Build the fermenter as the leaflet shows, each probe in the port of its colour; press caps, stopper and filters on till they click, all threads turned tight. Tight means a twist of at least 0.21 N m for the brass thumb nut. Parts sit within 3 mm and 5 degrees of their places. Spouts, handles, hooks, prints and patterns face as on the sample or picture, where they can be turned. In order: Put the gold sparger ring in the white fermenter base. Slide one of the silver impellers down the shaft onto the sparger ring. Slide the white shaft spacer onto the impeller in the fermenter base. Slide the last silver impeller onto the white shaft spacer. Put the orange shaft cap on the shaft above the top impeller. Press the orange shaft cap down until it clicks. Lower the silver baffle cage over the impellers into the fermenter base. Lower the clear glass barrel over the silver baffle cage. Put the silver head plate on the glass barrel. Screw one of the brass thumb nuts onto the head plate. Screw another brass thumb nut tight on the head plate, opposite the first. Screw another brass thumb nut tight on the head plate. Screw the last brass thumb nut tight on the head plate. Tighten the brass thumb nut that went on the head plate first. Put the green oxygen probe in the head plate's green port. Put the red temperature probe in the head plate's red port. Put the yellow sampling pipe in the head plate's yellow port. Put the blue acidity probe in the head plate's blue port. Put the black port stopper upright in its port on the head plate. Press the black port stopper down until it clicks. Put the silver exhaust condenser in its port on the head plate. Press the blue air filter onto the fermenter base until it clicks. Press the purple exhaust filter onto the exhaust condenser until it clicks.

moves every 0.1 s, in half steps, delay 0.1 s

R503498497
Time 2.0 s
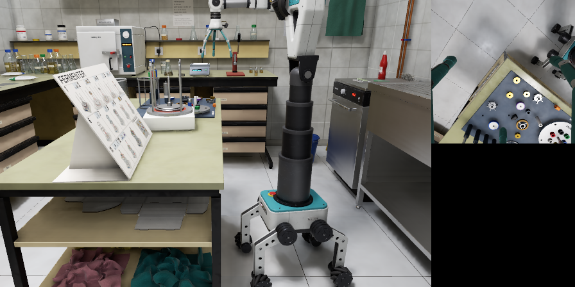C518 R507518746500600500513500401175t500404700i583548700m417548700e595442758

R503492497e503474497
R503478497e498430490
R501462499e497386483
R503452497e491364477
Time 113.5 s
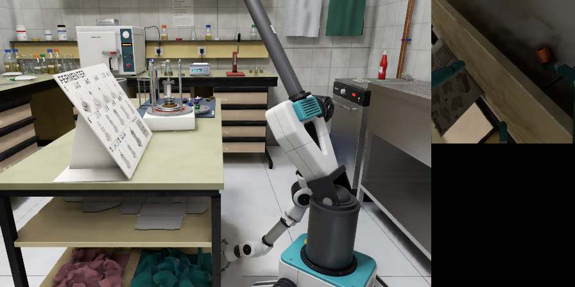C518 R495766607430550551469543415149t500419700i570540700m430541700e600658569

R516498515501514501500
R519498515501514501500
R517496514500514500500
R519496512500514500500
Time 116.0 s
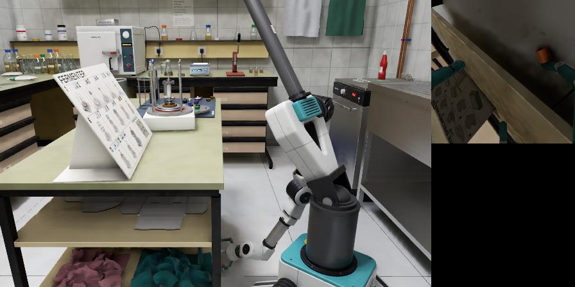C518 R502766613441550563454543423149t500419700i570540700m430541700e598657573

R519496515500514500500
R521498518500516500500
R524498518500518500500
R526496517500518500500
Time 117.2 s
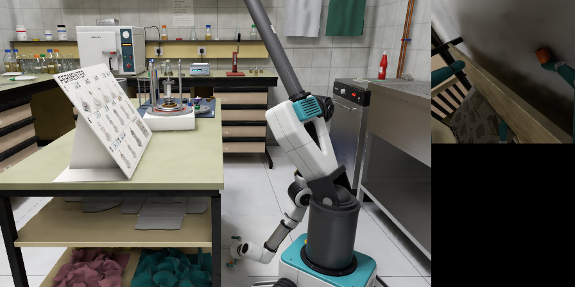C518 R515766622459550576436544437149t500419700i570540700m430541700e598658569

R527496515501510501500
R530498515
R531498514500506500500
R533498515
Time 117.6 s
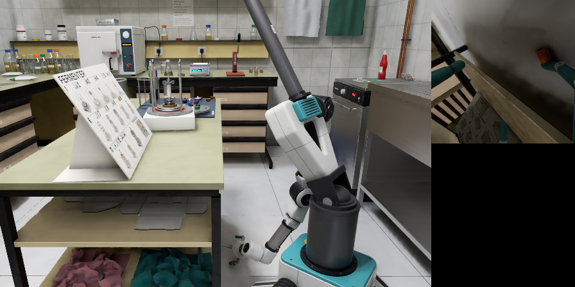C518 R520766625463550578432543441149t500419700i570540700m430541700e600658568

R533496515
R530496515
R530496515
R530498515
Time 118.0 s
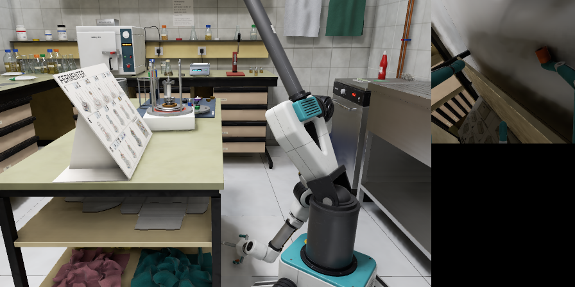C518 R525766627465550579431543441149t500419700i570540700m430541700e605658569

R531498514
R530498515
R531496517
R530496515
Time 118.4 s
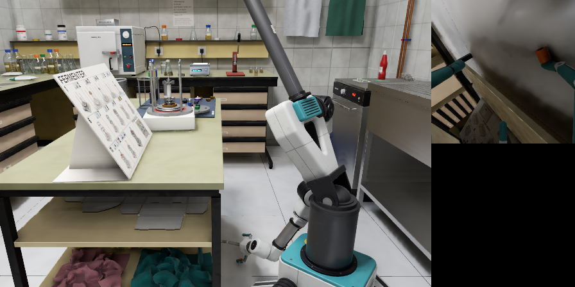C518 R530766630465550579431543441149t500419700i570540700m430541700e609658571

R528496514
R523498511
hold
hold
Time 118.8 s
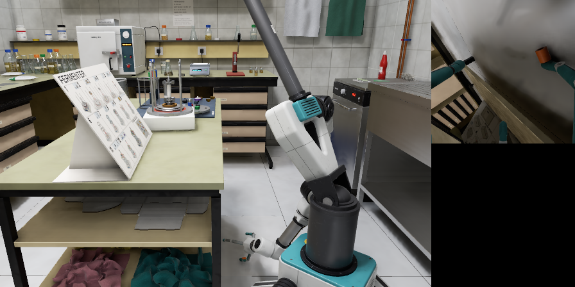C518 R535766632465550579431543441149t500419700i570540700m430541700e613657572

hold
R500496500
hold
hold
hold
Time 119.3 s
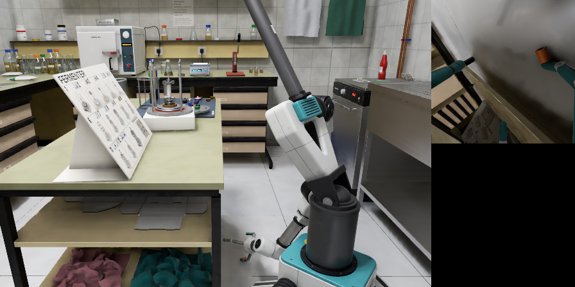C518 R535766632464550579431543441149t500419700i570540700m430541700e614657573

R496490499t500501500i499500500m501499500
R493482496t500507500i494497500m506496500
R493468496499502501500t500511500i491495500m509495500
R497458497493504504500t500511500i491495500m509495500e541494501
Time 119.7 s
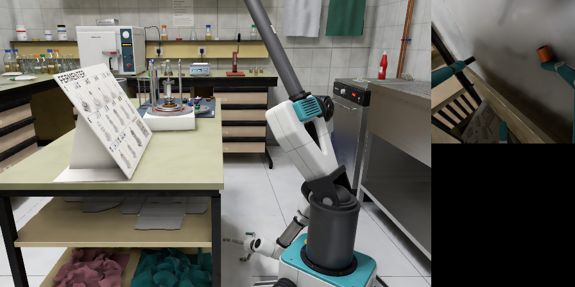C518 R534765632464550579431543441145t500421700i569540700m431540700e615657572

R500462497482510510500t500511500i491495500m509495500e550492501
R503474494471516516500t500511500i491495500m509495500
R504488493465522519500t500511500i491495500m509495500
R506496494462526519500t500511500i491494500m509495500
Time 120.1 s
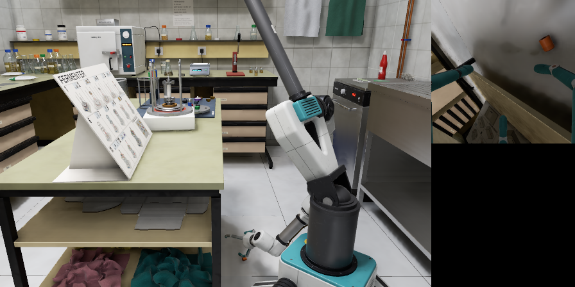C518 R534760631466555576427535441117t500437700i557533700m443533700e622656572

R506500494462530519500t500511500i490494500m510494500
R504502496459530519500t500511500i490494500m510494500
R504504496461532518500t500511500i490494500m510494500
R506504497462532516500t500512500i490494500m510494500
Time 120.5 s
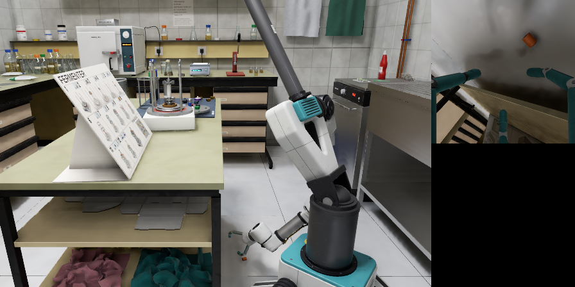C518 R535761630470568567416514448089t500451700i545526700m455526700e626656569

R504506496462534513500t500512500i489494500m510494500
R506506497462536513500t500513500i489494500m511494500
R504506496463536512500t500513500i489494500m511494500
R504506496463538509500t500512500i489494500m511494500
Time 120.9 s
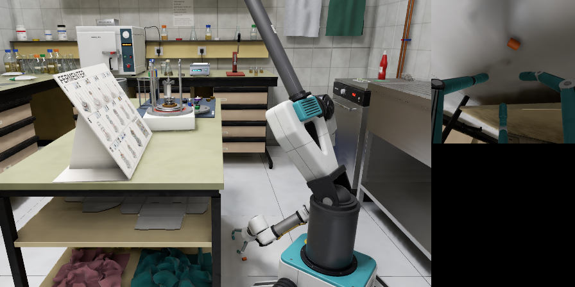C518 R537763628475579556407497464059t500466700i532518700m467519700e626656565

R504506496465538508500t500506500i490494500m510494500
R501506496465538508500t500504500i495497500m505497500
R504508496466540506500t500503499i498499499m502499499
R504506496466540503500t500501500i498499500m502499500
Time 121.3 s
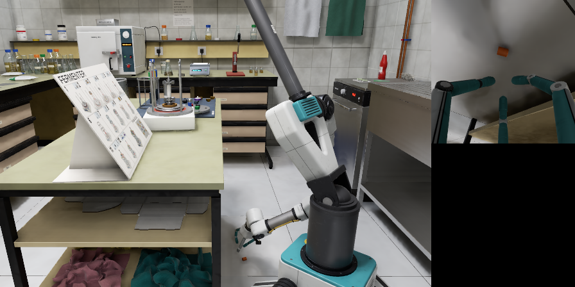C518 R538765627481588544402486486033t500477700i520511700m480512700e623656564

R506508497467542502500
R503506497467542502500t500499500
R503508497469544500500
R504508499469544498500
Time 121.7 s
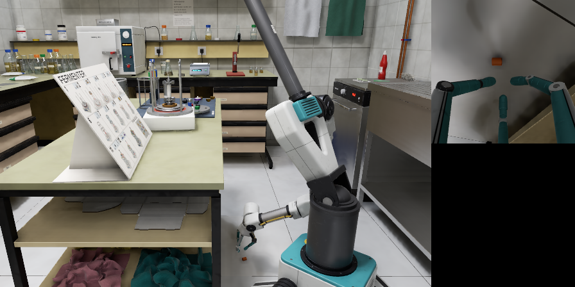C518 R539767626488594530402483512030t500478700i518511700m481511700e618657564

R503508497470544496500
R504510499470544493500
R506514497470544493500
R506518497472544492500
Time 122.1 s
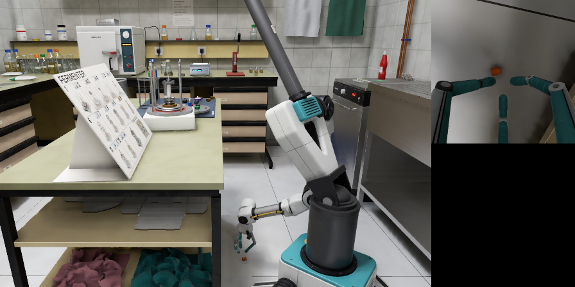C518 R540770624494599516408489538030t500478699i518510700m482511700e611658565

R504522499477536492500
R501524499484528493500
R501518499491516494500
R501508499
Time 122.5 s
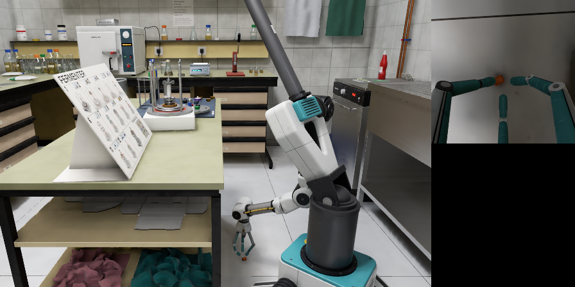C518 R541774623500600503418499558030t500478699i518510700m482511700e602658569

hold
hold
hold
R499510499501504499500
R497522500501508496500
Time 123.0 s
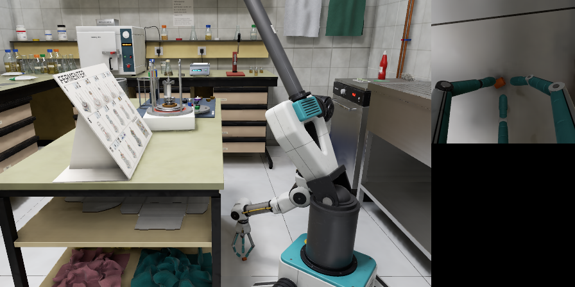C518 R541775623502600501420501560030t500478699i518510700m482511700e600658569

R497532500503510494500
R497532500
R499528499
R500522500
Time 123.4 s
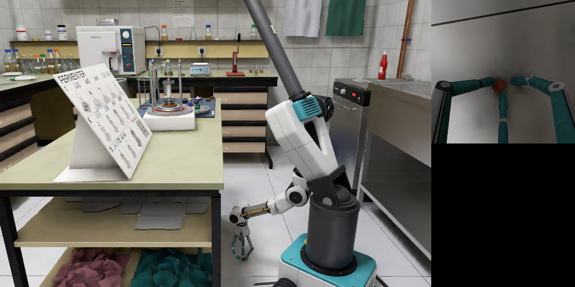C518 R541779623504600501423503564030t500478699i518510700m482511700e595657571

R500516500
R500510500
R501506499
hold
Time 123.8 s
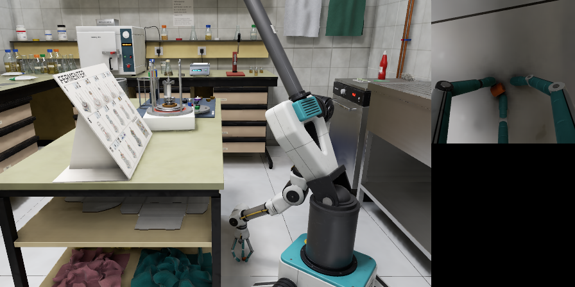C518 R541783623505600502423503564030t500478699i518510700m482511700e593657572

Ri501501500
hold
hold
R503496500501498499500
R503494500501496499500i502502501
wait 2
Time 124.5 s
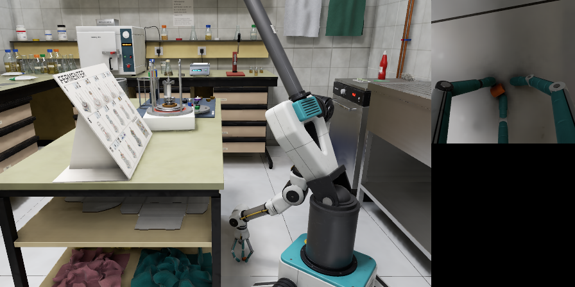C518 R541783623505600502423502563030t500478699i518511699m482511700e593657572

hold
Rt500503500i497498500m503498500
Rt500505500i495497500m505497500
Rt500505500m505497500
Rt500505500i495497500m505497500
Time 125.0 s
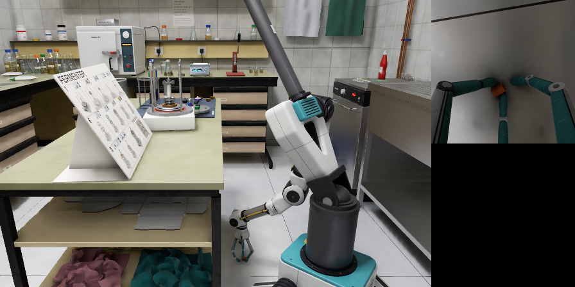C518 R541783623505600502422503563025t500481699i517510700m484509700e593657572

Rt500505500i495497500m505497500
Rt500500499i495497500m501499500
Rt500499500i495497500
Ri495497500m500499499
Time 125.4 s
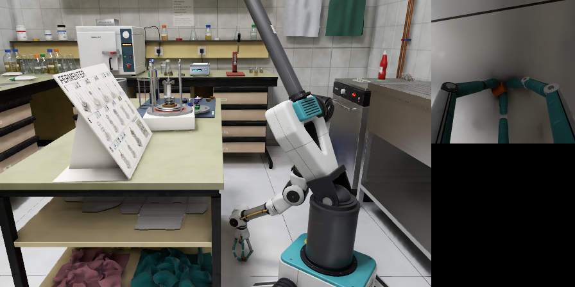C518 R541783623505600502422503563016t500484700i511507700m487508701e593657572

Ri495497500
Ri495497500
Rt500503499i498498499m504498499
Rt500507498i494496497m510495497
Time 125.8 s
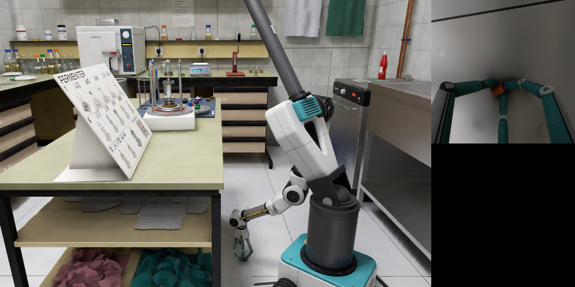C518 R541783623505600502422503563014t500483700i506504700m486508700e593657572

Rt500508497i493496496m511494496
Rt500509498i491495496m510493496
Rt500508498
hold
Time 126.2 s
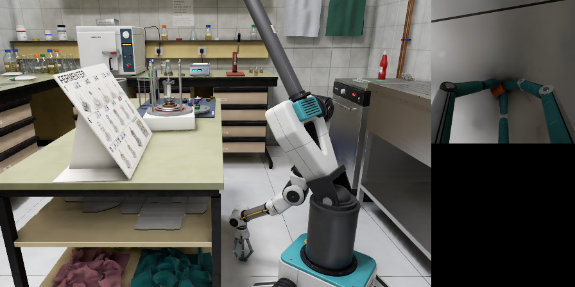C518 R541783623505600502422503563010t500484699i505503699m489508700e593657572

hold
R501486499
R504474499
R518460501
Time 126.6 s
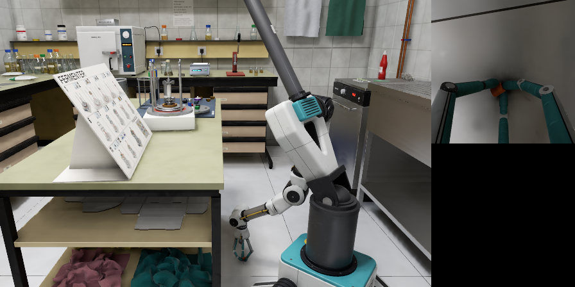C518 R541782623505600502422502563010t500485699i505503699m489508700e593657572

R535450504499502501500
R558444506e576506482
R576440507499504501500m509492496
R592438509500506500500
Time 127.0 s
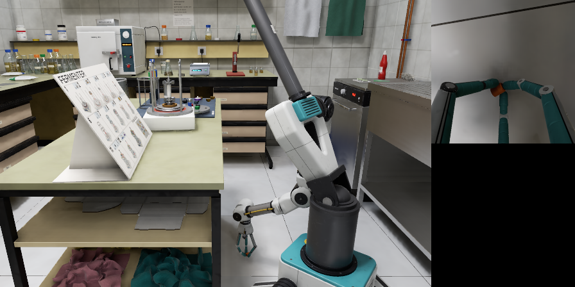C518 R547775624504600502423502563010t500485699i505503699m489508700e601658569

R603436511500506500500
R609436511499506501500
R612436511499506501500
R612434511500506503500
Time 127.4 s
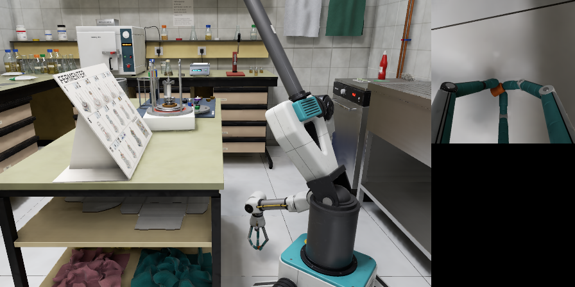C518 R563765625504600501425502566010t500484699i505503699m488507700e618657564

R613434510500506503500
R613434510500506500500
R613436510500508500500
R612436511500506500500t500508497i492496496m509491496
